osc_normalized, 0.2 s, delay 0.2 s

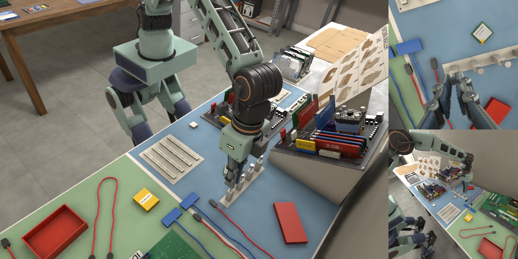R 594 -241 96, 1 0 -100, 0 100 0, 10. Base. Camera 771 -612 630, -47 55 -69, 73 68 5

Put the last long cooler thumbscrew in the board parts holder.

[0.000, 0.000, -0.042, 0.000, 0.000, 0.000, 1.00, 0.000, 0.000, 0.000]
